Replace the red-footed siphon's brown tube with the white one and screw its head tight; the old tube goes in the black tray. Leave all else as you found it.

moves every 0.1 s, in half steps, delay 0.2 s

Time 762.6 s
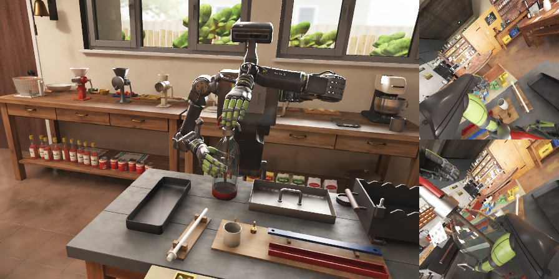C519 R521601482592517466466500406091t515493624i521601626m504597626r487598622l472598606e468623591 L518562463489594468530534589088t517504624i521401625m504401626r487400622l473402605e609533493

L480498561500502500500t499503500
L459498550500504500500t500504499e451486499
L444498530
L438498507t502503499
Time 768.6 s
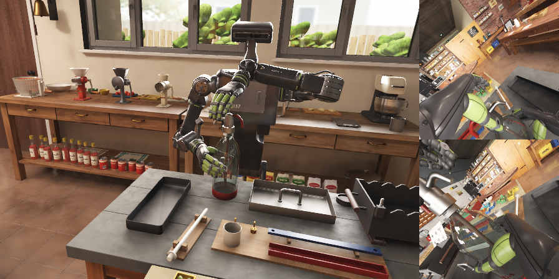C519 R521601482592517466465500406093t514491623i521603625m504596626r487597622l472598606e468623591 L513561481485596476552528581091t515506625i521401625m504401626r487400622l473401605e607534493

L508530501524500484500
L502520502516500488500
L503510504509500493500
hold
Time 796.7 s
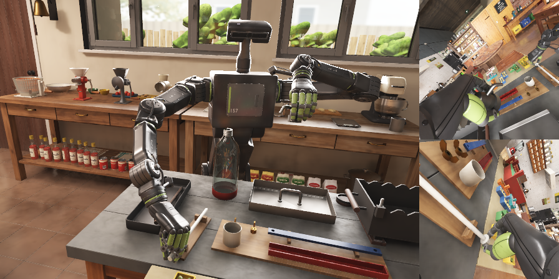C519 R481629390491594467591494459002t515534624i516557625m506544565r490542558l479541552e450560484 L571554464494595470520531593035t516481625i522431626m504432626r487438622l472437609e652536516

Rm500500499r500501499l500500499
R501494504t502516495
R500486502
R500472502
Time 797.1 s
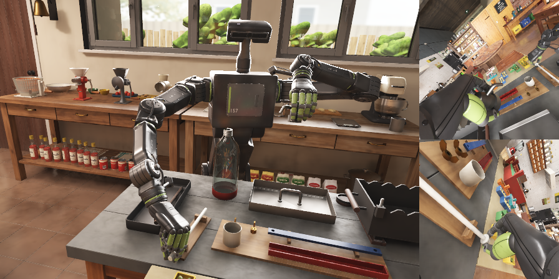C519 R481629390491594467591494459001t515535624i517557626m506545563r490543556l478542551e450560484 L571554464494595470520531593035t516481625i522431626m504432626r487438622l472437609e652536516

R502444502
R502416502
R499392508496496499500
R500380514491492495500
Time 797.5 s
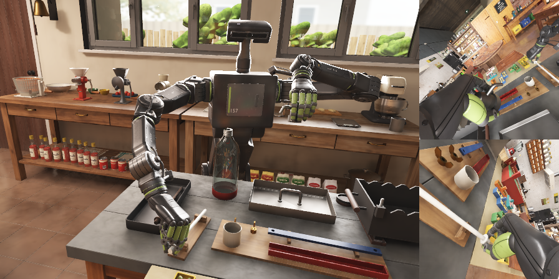C519 R481621390491594467591494459001t515535624i517557626m506545563r490543556l478542551e449556484 L571554464494595470520531593035t516481625i522431626m504432626r487438622l472437609e652536516

R496376527482484490500
R495380537476478485500t502518494i502482493
R497382547469472480500t503518494
R501386552465468479500t503521492i503479491
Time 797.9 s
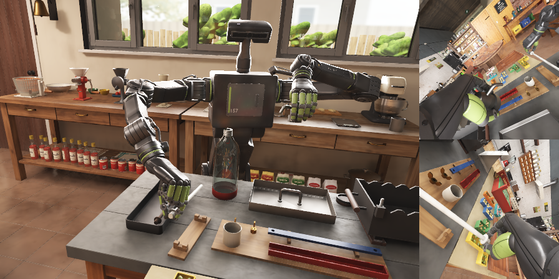C519 R481596394499590457594486468001t515535624i517557626m506545563r490543556l478542551e439544489 L571554464494595470520531593035t516481625i522431626m504432626r487438622l472437609e652536516

R508392557463466479500t504524490i505476489e448508550
R517394560461464479500t504527488i504473486e458510546
R525396561460464477500t506530486i503470483
R531400562460464477500t507533484i507467482
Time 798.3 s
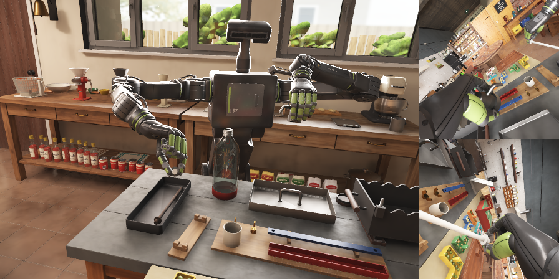C519 R483572404524575438594467497000t514535624i518557626m506545563r490543556l478542551e425543502 L570554464494595470520531593035t516481625i522431626m504432626r487438622l472437609e652536516

R537404563460464477500t506533483i507468482
R543408565460464477500
R549412564460464477500
R556414565460464477500
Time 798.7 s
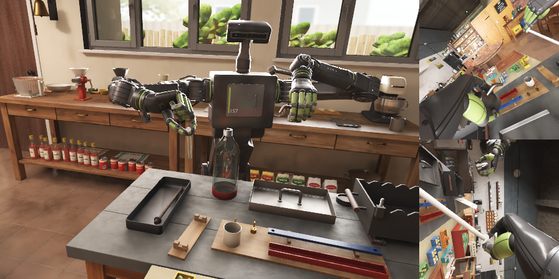C519 R491550418552548430584457533000t515536624i516556625m506545563r490543556l478542551e419546509 L571554464494595470520531593035t516481625i522431626m504432626r487438622l472437609e652536516

R562418564461464479500
R564422566463464479500
R568426565462466477500
R572428565462466477500
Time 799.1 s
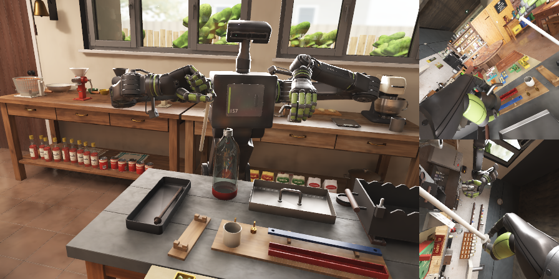C519 R503531432576517437564459566000t515536623i516556625m506545563r490543556l478542551e419549509 L571554464494595470520531593035t516481625i522431626m504432626r487438622l472437609e652536516

R574430564463466479500e538504456
R576434566463466479500t506530486i506471484e546500451
R580436565463468479500t505522491i504478490m500501499r500501499
R579442561465470481500t504516494i503483493l500501499
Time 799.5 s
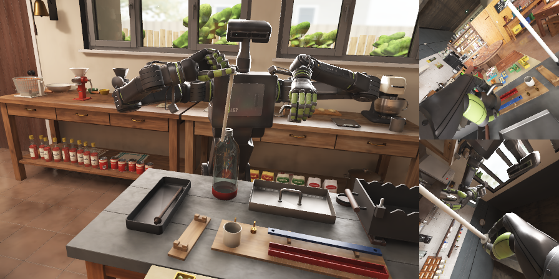C519 R519514446590488458538473588000t515536623i516556625m506545563r490543556l478542551e425551501 L571554464494595470520531593035t516481625i522431626m504432626r487438622l472437609e652536516

R570454555469472484500t503515495i502485494m500500499
R557472544476478487500
R534490527485488492500m500499500l501500501
R514504514493494495500
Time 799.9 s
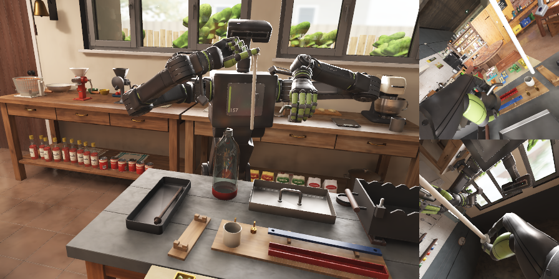C519 R535503459594469484515492599002t516534624i516557625m506546562r490544555l478543550e438551490 L571554464494595470520531593035t516481625i522431626m504432626r487438622l472437609e652535516

hold
hold
hold
hold
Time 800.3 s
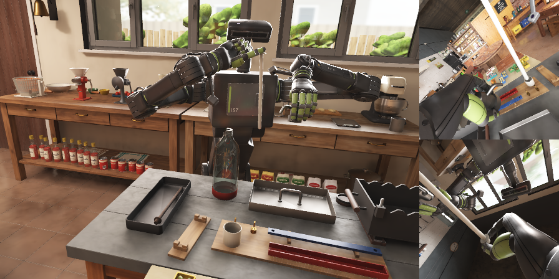C519 R538503462593465489510497599001t516534624i516556625m506545562r490544555l478542551e442553487 L571554464494595470520531593035t516481625i522431626m504432626r487438622l472437609e652535516

hold
hold
hold
R501500504
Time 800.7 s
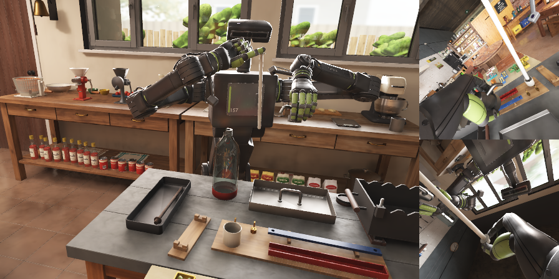C519 R538503462593465489510496599001t516534624i516556625m506545562r490544555l478542551e442552487 L571554464494595470520531593035t516481625i522431626m504432626r487438622l472437609e652535516

hold
hold
hold
R498498502 B498501495
B491505482
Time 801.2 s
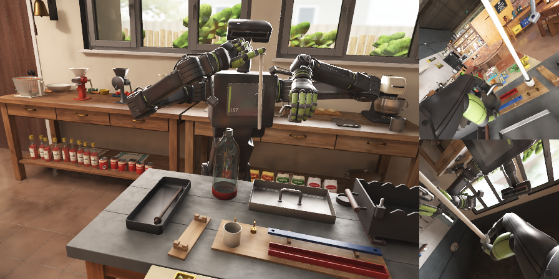C519 R538504462593465489510496599001t516534624i516556625m506545562r490544555l478542551e442553488 L571554464494595470520531593035t516481625i522431626m504432626r487438622l472437609e652535516

B482511464
B475516449
B471519441
B471520439
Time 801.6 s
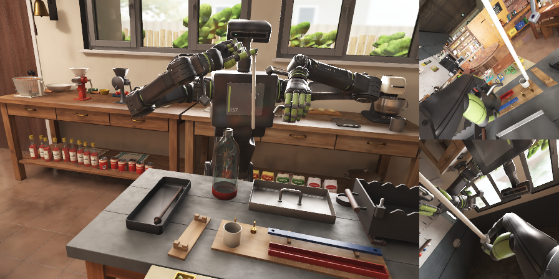C519 R531504466592465482518496598001t516534624i516556625m506545562r490544555l478542551e439553497 L565555466492595471527530591035t516481625i522431626m504432626r487438622l472437609e651535514

B474518445
B480513457
B488507476
Rt501516494
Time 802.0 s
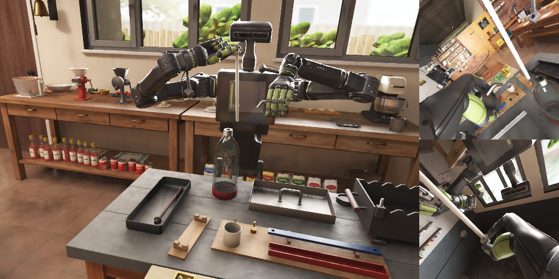C519 R521503484588465467534497594001t516534624i516556625m506545562r490544555l478542551e435553528 L554554478487595472542531585035t516481625i522431626m504432626r487438622l472437609e646535508

hold
hold
hold
hold
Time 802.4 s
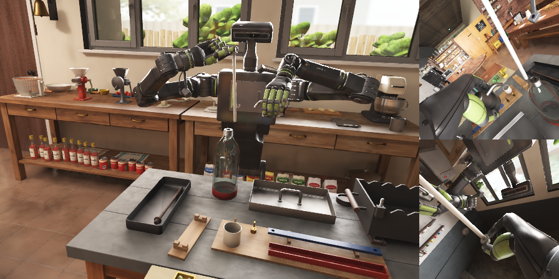C519 R520504485587465464537496593001t516534624i516556625m506545562r490544555l478542551e435553535 L552555478486595473544531584035t516481625i522431626m504432626r487438622l472437609e645536507

hold
hold
hold
hold
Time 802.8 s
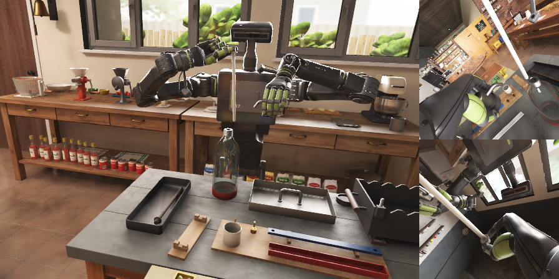C519 R520503486587465465537496593001t516534624i516556625m506545562r490544555l478542551e434553536 L552554479486595472544531584035t516481625i522431626m504432626r487438622l472437609e645535507

Rt501514496i502486495 L500498502
R501500504t501512497i502488496
R501502504500500502500t501511497i502490497
R501502504t501510497i502491497
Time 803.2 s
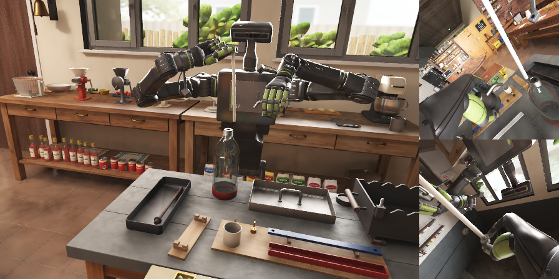C519 R520504485587465465537496593002t515534624i516557625m506545562r490544555l478542551e434553536 L552554478486595473544531584035t516481625i522431626m504432626r487438622l472437609e645535507

R500502502500500502500i501491497
R500504502501500504500t501509497i501492497
R500504502t501508497m500500501r500499500l500499500 Li497526491m501514494
R502502502500500502500t500508498
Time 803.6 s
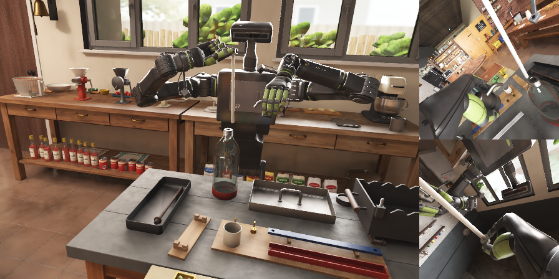C519 R519505485587467464537496593002t515534624i516557626m506545562r490544555l478542551e434553536 L552554478486595473544531584035t516481625i522431626m504432626r487438622l472437609e645535507

R502504502500500502500i501493498r500499501
R500502502500500502500
R500502502500500502500t501508498m500500501l501500501 Lt502458485
R500504502500500502500
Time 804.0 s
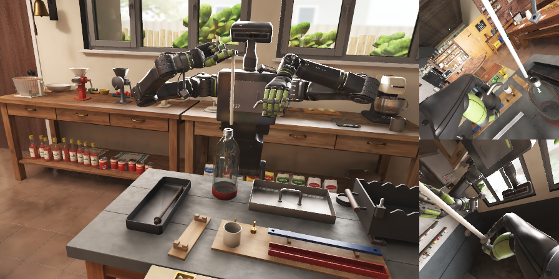C519 R520506485588469464537497593002t515534624i516557626m506545563r490543556l478542551e434552536 L552554478486595473544531584035t518481625i520430626m504432625r487438622l472437609e645535507

R500504502500500502500
R500504502503500504500
R502502502
R502502502500500502500 Lt501458484
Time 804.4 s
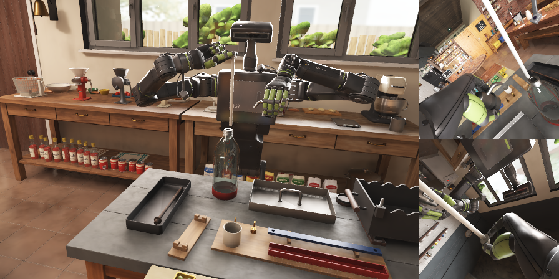C519 R519507485588470464537497593002t515534624i516558626m506545564r490543557l479542552e434552536 L552554478486595473544531584035t518481625i520430626m504432625r487438622l472437609e645535507

R502502502
R500502502500500502500
Rt501507498
hold
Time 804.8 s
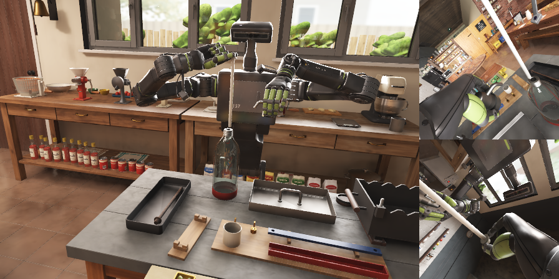C519 R520508484589472464537497593002t515534624i516558626m506545564r490543557l479542552e434552536 L552554478486595473544531584035t516481625i520430626m504432625r487438622l472437609e645535507

hold
R501500506
R499502508
R497506508
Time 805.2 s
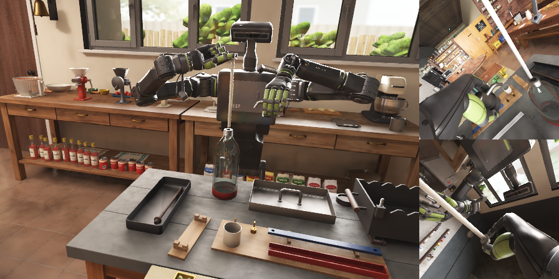C519 R519509484589472464537497593002t515534624i516558626m506545564r490543557l479542552e434552536 L552554478486595473544531584035t516481625i520430626m504432625r487438622l472437609e645535507

R499508506 Lt501458484m501515494
R501508504
R500508502
R500508502
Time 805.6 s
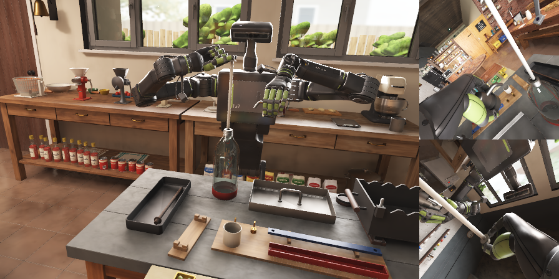C519 R519510485589472464537497593002t515534624i516558626m506545564r490543557l479542552e433553537 L552554478486595473544531584035t515481625i520430626m504432625r487438622l472437609e645535507

R502510502
R503508504 Lt503460486i500526491m502515494
hold
Lt503461486i500525491
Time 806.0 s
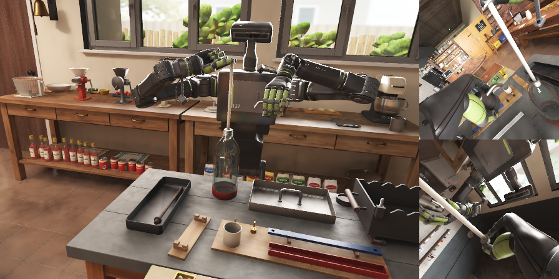C519 R519513485589472464537497593002t515534624i516558626m506545564r490543557l479542552e433554538 L552554478486595473544531584035t514481624i520430626m503431625r487438622l472437609e645535507

Lt503462487m501514494
hold
R500506502
R502524500
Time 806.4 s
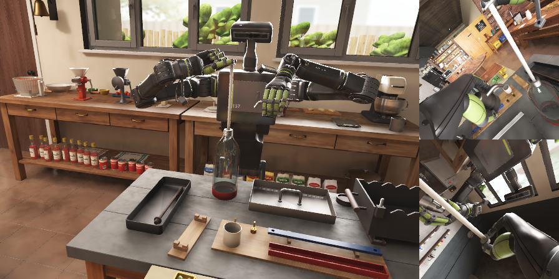C519 R519513485589472464537497593002t515534624i516558626m506545564r490543557l479542552e433555538 L552554478486595473544531584035t513481624i522431626m505431625r487438622l472437609e645535507

R504550499500500502500 Lt506461487
R504576499
R502582502500500502500
R502572502
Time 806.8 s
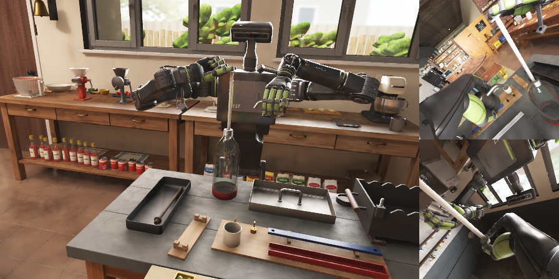C519 R519521485589473464537497593002t515534624i516558626m506545564r490543557l479542552e432557539 L552554478486595473544531584035t513481624i522431626m505431625r487438622l472437609e645535507

R503546504
R501520504
hold
hold
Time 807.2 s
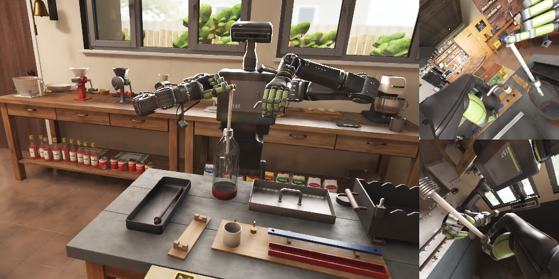C519 R520534485589473464537497593002t515534624i516558626m506545564r490543557l479542552e432565541 L552554478486595473544531584035t514481625i522431626m505431625r487438622l472437609e645535507

R502496502 Lt506461486i498525491m501514495
hold
hold
Lt506457484i497527490m500515495
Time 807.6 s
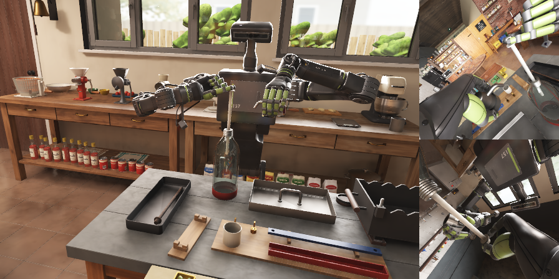C519 R520534485589473464537497593002t515534624i516558626m506545564r490543557l479542552e432565541 L552554478486595473544531584035t515481625i522431626m505431625r487438622l472437609e645535507

R502496502 Lt506456482i497528489
hold
Lt504456483i500527490
hold
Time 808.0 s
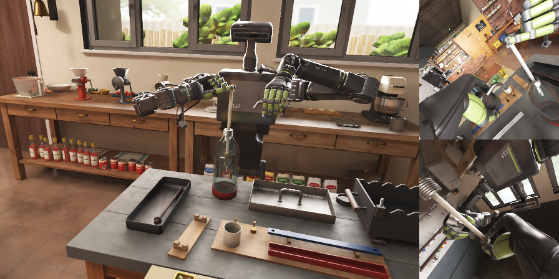C519 R520534484589473464537497593002t515534624i516558626m506545564r490543557l479542552e432565541 L552554478486595473544531584035t517481625i519430625m503432625r487438622l472437609e645535507

R501502504 Lt501456483m502514494
R499526504 Lt501458484
R499558504e497518510 Lt500460485i500526491m502513495
R499592506500500502500
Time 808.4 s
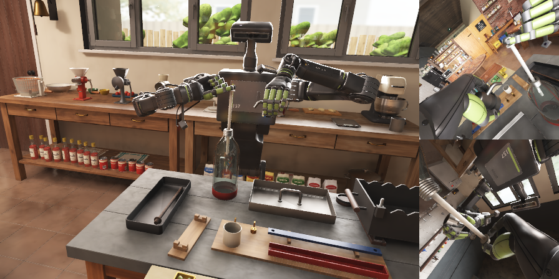C519 R520535485589473464537497593002t515534624i516558626m506545564r490543557l479542552e432565541 L552554478486595473544531584035t518481625i520430626m504432625r487438622l472437609e645535507

R497616507 Lt500461486i500525491
R497618508 Lt501461487
R499598506 Lt502462487
R501564504t502508498i501491497
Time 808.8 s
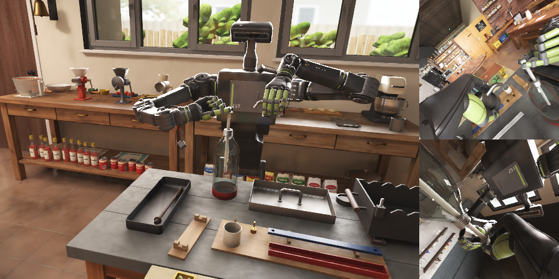C519 R519556485589473463537497593002t515534624i516558626m506545564r490543557l479542552e432571545 L552554478486595473544531584035t515481624i521430626m504431625r487438622l472437609e645535507

R503532504t502507498i501493497
R503512504
R501502504500500502500t501507498i501493498
Rt502509497i501492498
